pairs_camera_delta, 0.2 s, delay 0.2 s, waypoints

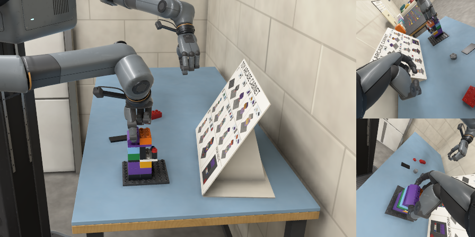R -114 43 1130, -1 92 38, 3 -38 92, 35, tips 18 14 116, 27 86 119, 6 45 64, -14 43 56. L 24 -158 1467, -1 92 39, -27 -38 88, 7, tips 17 -30 107, 25 -63 108, 6 -44 75, -13 -40 67. Base. Camera 617, 2 -92 -39

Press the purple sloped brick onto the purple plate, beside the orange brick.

R: position x=+0 y=+3 z=+2 rotation rx=+0.4 ry=+0.1 rz=-0.1 grip=-14 thumb thumb_x=+4 thumb_y=+28 thumb_z=-9 index index_x=-3 index_y=-36 index_z=-12 middle middle_x=+0 middle_y=+0 middle_z=+0 ring ring_x=+0 ring_y=+0 ring_z=+0 | L: position x=+0 y=+0 z=+0 rotation rx=+0.2 ry=-0.2 rz=+0.1 thumb thumb_x=+0 thumb_y=+0 thumb_z=+0 index index_x=+0 index_y=+1 index_z=+0 middle middle_x=+0 middle_y=+0 middle_z=-1 ring ring_x=+0 ring_y=+0 ring_z=+0 | base forward=+0 left=+0 turn_left=+0.0
